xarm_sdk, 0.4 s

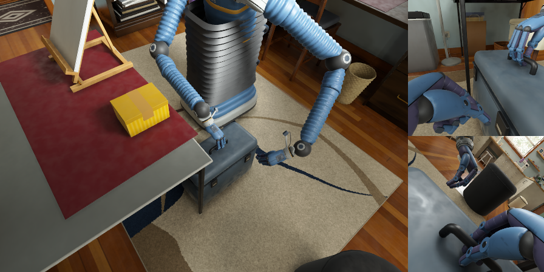R 417 481 361, -2 18 -98, -5 98 18, 0, tips 14 31 146, 22 48 142, 6 43 141, -11 46 140. L 269 659 338, 14 -66 -74, -99 -13 -8, 0, tips 17 -39 143, 15 -49 144, 7 -34 79, -9 -32 66. Camera 936 993 1462, -36 -45 -81, -80 60 3
right.set_servo_cartesian([417.3, 480.6, 361.0, 169.5, -0.4, -176.8])
right.set_gripper_position(0)
right.move_thumb(14.5, 31.2, 146.0)
right.move_index(22.2, 47.6, 142.5)
right.move_middle(5.7, 42.5, 140.6)
right.move_ring(-11.4, 46.3, 139.8)
left.set_servo_cartesian([268.6, 659.1, 338.1, -174.1, -42.2, -86.7])
left.set_gripper_position(0)
left.move_thumb(17.1, -39.3, 143.0)
left.move_index(14.6, -49.1, 143.9)
left.move_middle(6.6, -34.2, 78.7)
left.move_ring(-8.8, -32.2, 66.5)

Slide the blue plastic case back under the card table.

right.set_servo_cartesian([415.8, 468.5, 368.3, 167.8, 0.0, -178.4])
right.move_thumb(16.8, 52.6, 143.2)
right.move_index(18.8, 30.4, 133.4)
right.move_middle(5.5, 38.4, 137.7)
right.move_ring(-10.2, 37.4, 134.7)
left.set_servo_cartesian([267.1, 659.3, 337.1, -174.1, -42.2, -86.7])
left.move_thumb(15.1, -36.3, 141.9)
left.move_index(14.4, -46.4, 143.1)
left.move_middle(6.3, -34.3, 76.7)
left.move_ring(-8.8, -32.0, 66.8)
